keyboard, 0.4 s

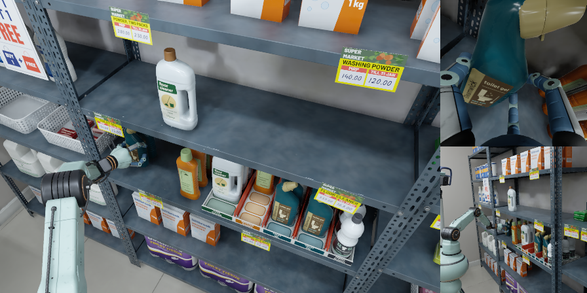R -345 944 988, 53 26 81, 85 -7 -53, 78, tips 0 -80 145, 13 20 147, -32 18 144. Base. Camera 1071, 0 69 72, 100 0 0

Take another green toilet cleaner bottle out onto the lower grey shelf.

> f13 w1 x15
